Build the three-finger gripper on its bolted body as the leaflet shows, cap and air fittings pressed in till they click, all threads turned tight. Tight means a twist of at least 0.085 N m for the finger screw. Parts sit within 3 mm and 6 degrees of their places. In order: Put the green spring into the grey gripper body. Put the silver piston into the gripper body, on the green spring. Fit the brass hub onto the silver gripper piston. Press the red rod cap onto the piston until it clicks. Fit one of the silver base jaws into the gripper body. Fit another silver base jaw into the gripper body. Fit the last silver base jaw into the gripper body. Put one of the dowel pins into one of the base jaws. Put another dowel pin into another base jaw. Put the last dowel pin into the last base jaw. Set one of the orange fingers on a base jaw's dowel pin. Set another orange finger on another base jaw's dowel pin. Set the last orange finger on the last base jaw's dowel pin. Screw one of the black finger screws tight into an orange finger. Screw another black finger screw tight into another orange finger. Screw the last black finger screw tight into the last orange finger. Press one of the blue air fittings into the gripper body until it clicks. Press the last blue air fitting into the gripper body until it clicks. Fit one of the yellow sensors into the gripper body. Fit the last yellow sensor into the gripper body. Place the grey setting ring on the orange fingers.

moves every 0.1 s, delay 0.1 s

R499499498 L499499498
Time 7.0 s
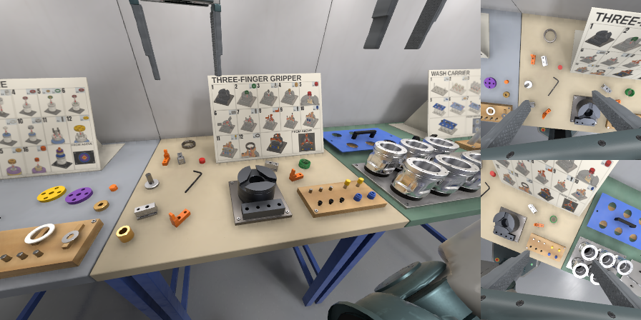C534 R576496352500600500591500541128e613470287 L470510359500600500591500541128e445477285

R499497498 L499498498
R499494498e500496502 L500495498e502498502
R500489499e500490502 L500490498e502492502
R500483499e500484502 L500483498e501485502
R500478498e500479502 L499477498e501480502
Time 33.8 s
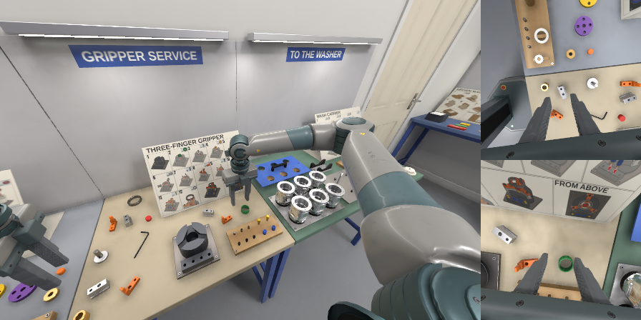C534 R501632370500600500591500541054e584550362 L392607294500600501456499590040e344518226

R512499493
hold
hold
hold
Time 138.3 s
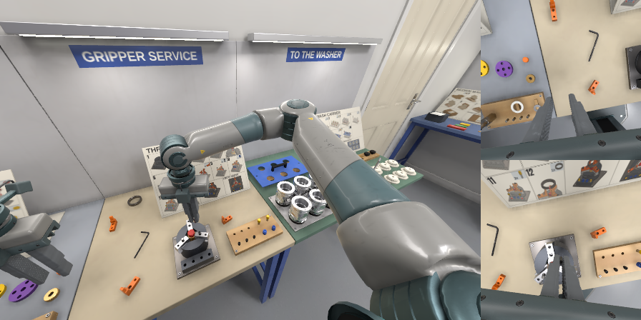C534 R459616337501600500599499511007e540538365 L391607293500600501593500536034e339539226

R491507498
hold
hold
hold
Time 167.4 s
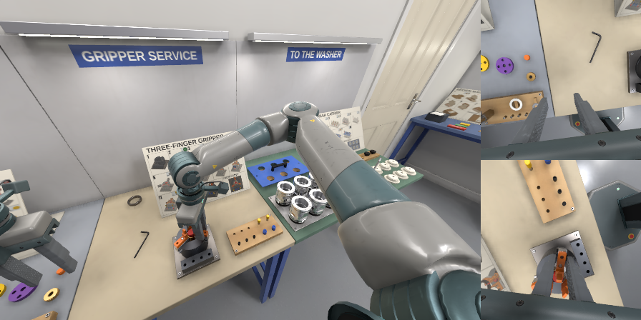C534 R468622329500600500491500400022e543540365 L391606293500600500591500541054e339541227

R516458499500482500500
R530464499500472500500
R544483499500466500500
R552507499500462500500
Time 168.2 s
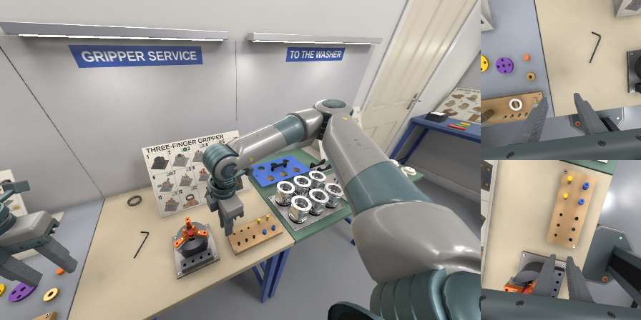C534 R490619328499600501556501417022e564538365 L391606293500600500591500541054e338541227

R525547499500470499500e519535499
R515541499500479500500e510528499
R508532499500488500500
R503519500
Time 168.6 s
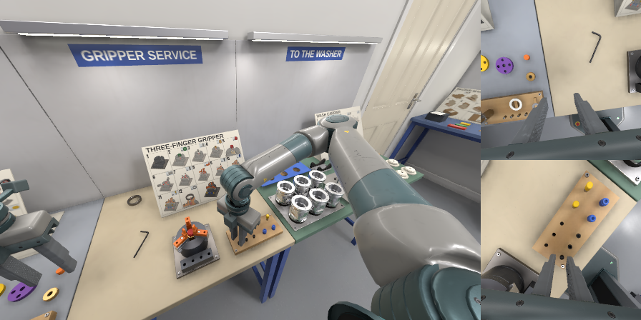C534 R498634328500600500580500440022e573549365 L391605293500600500591500541054e338540227

R501510499
hold
hold
hold
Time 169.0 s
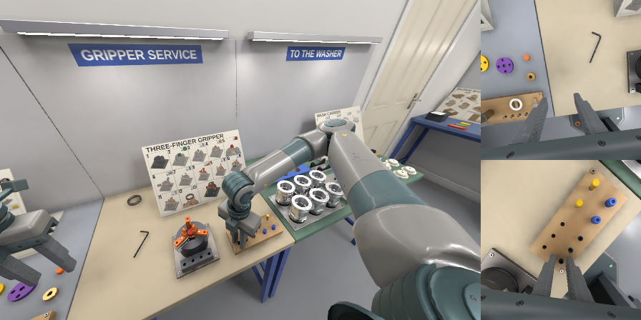C534 R499638328500600500581500442022e573552365 L391605293500600500591500541054e338540227

R501499500500500500478
hold
R501499499
hold
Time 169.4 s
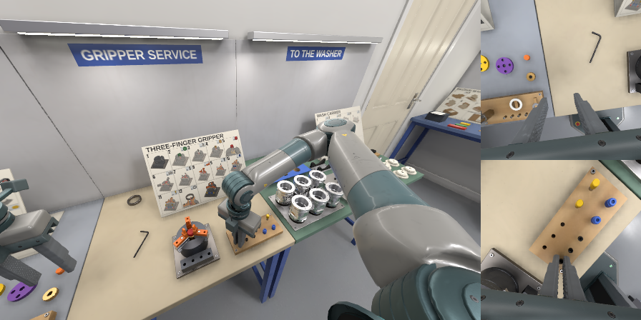C534 R499638328500600500581500442009e573552365 L391605293500600500591500541054e339540227

R501498499
R501491499
R500483499500498500500
R495471499500491500500
R487464499500483500500
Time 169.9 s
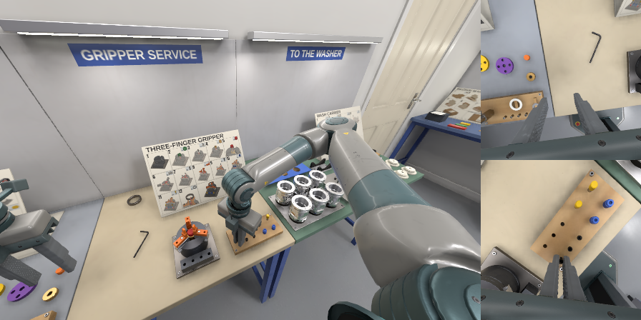C534 R499634328500600500582500443008e573551365 L391605293500600500591500541054e338540227

R475459499500473500500
R465460499500467499500e464470503
R456463500500462499500e454472502
R452468499500462500500
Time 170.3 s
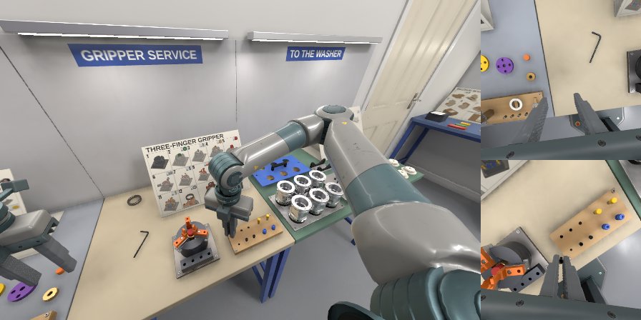C534 R490622328500600500596500471008e567542365 L391606293500600500591500541054e338540227

R453475499500466500500
R458482499500472501500
R469492500500480501500
R481501500500488501500
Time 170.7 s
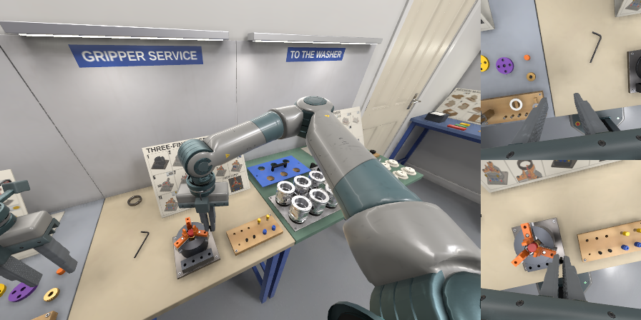C534 R474614328501600500600499509008e551536365 L391606293500600500591500541054e339540227

R492504500
hold
R500500499
hold
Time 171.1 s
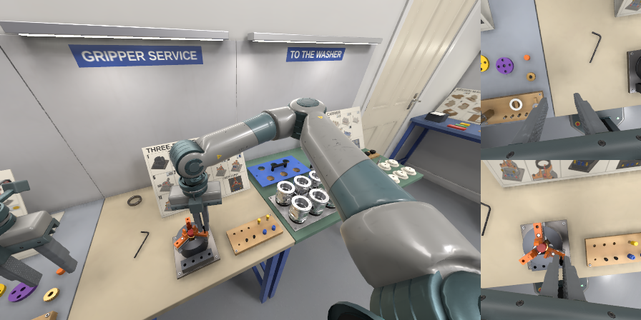C534 R471615328500600500599500516008e547537365 L391606293500600500591500541054e339540227

R501499499
hold
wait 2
R502499500
hold
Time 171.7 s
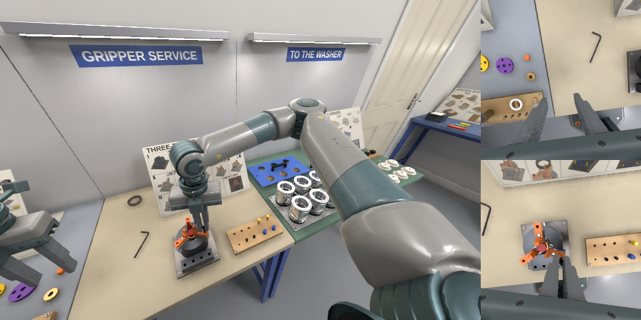C534 R471615328500600500599500516008e546537365 L391606293500600500591500541054e339540227

hold
R501500500
R501502499
R501504499
R501505499
R502505499
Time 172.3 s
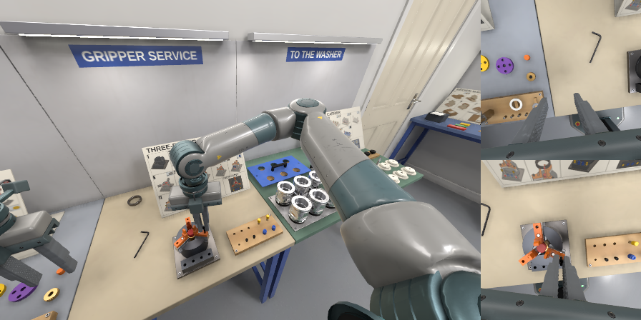C534 R471616328500600500599500516008e546538365 L391606293500600500591500541054e339540227

R502505499
R502506499
R502506500
R501506500
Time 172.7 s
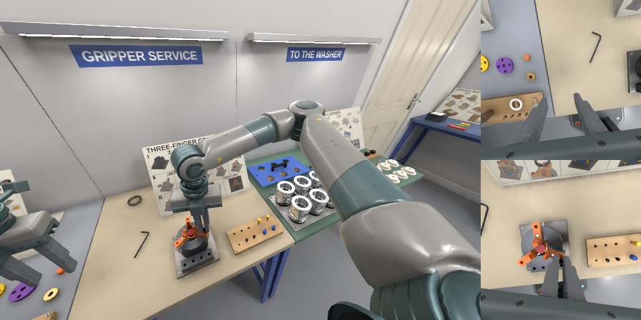C534 R471618328500600500599500516008e546539366 L391606293500600500591500541054e339540227

R501505500
R501504499
hold
hold
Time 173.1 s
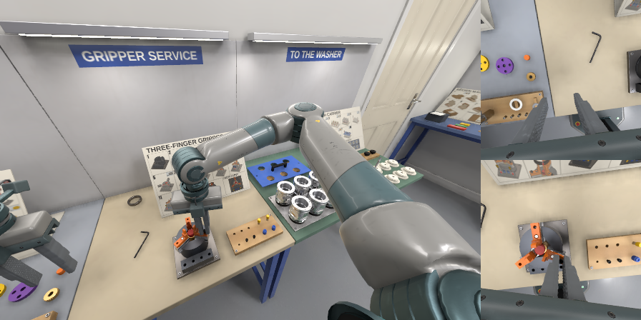C534 R471620328500600500599500516008e546541366 L391606293500600500591500541054e339540227

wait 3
R501500499
hold
hold
R501500499500522500500e497497499
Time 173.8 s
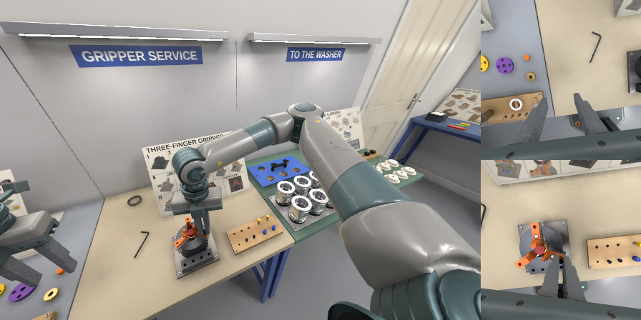C534 R471620328500600500599500516008e546541366 L391606293500600500591500541054e339540227

R501500499500546500500
R501500499500564500500
R501500499500569500500e500497500
R501500499500570500500
